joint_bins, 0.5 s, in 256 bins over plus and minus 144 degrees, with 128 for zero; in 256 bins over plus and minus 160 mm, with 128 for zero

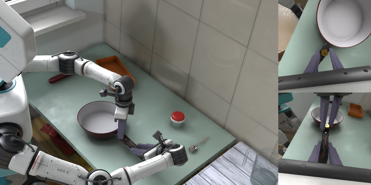R joints 66 29 -44 44 -75 106 -94, 540 -173 833, -27 76 -59, 94 34 0, 27. L joints 88 -8 -77 56 -99 99 34, 506 -76 846, 0 0 -100, 48 88 0, 36. Torso joints 240. Base. Camera 58 -1187 2093, 32 69 -65, 93 -36 7

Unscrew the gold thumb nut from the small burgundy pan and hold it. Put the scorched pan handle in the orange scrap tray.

128 128 128 128 128 128 128 0 129 128 126 128 130 127 75 72 128 128 128 128
